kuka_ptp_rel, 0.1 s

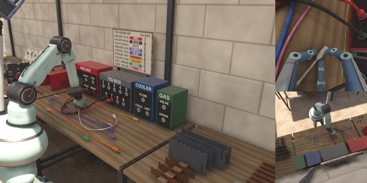R joints -11 38 123 -46 -32 72, 482 204 20, 45 50 -74, 89 -32 33, 27, tips 0 -21 146, 19 11 146, -19 11 146. Torso joints 276. Base. Camera -529 -1393 782, 68 66 -33, 70 -71 1

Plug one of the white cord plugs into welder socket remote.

PTP_REL {A1 0.28, A2 0.08, A3 -0.44, A4 -2.18, A5 0.11, A6 0.86}
GRIP(29.0)
SET_thumb({thumb_x 0.0, thumb_y -0.9, thumb_z 1.1})
